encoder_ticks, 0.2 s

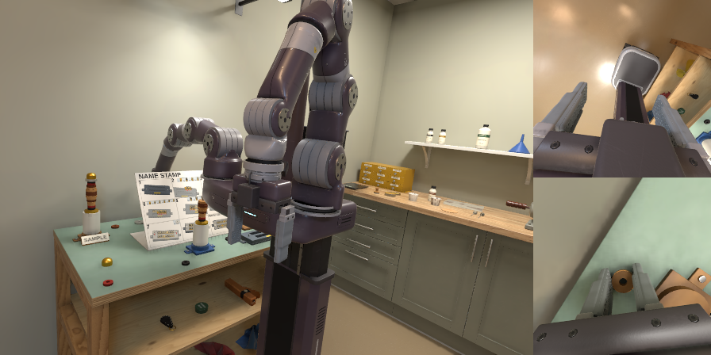R joints 94 79 9 53 -24 29 -118, -20 -747 881, -21 -20 -96, -70 72 0, 30. L joints 11 -11 28 131 0 32 0, 274 231 1147, -1 0 -100, 20 -98 -1, 94. Torso joints 861. Base. Camera 627 600 1363, -69 -70 -18, -72 68 10
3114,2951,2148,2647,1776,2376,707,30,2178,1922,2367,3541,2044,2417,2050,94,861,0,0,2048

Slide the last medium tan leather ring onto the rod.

3119,2882,2166,2704,1780,2382,739,20,2180,1922,2367,3541,2045,2417,2048,94,861,0,0,2048
